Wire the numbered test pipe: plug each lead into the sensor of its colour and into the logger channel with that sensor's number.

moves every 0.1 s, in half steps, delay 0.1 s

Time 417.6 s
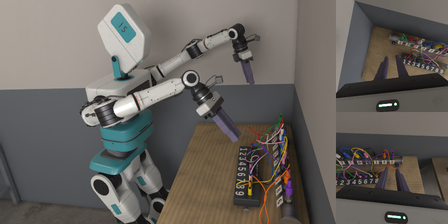C523 R548633494556579474457500410027e439596494 L590626619525597503514500401027e528588670

hold
hold
hold
hold
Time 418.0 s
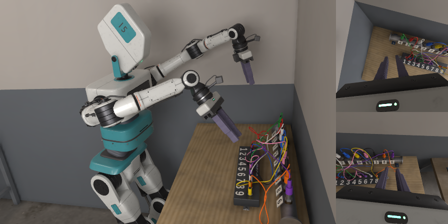C523 R548633494556579474457500410027e439596494 L590626619525597503514500401027e528588670

done
